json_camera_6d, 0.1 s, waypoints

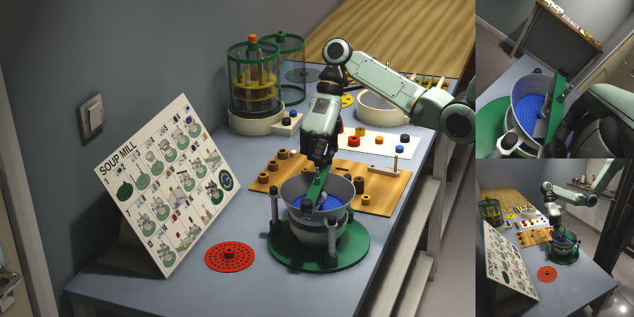R 210 11 1778, 5 88 47, -50 43 -76, 10, tips 22 35 128, 24 75 130, 8 52 88, -13 48 78. Base. Camera 1059, -6 -87 -49
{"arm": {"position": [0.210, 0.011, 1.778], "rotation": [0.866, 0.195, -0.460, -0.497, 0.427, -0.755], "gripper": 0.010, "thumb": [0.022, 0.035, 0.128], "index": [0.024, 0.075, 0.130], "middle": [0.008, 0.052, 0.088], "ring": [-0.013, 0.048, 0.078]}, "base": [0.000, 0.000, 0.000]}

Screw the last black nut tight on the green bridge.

{"arm": {"position": [0.211, 0.011, 1.779], "rotation": [0.610, 0.351, -0.710, -0.791, 0.317, -0.523], "gripper": 0.000, "thumb": [0.025, 0.060, 0.116], "index": [0.029, 0.052, 0.117], "middle": [0.008, 0.052, 0.082], "ring": [-0.013, 0.048, 0.073]}, "base": [0.000, 0.000, 0.000]}
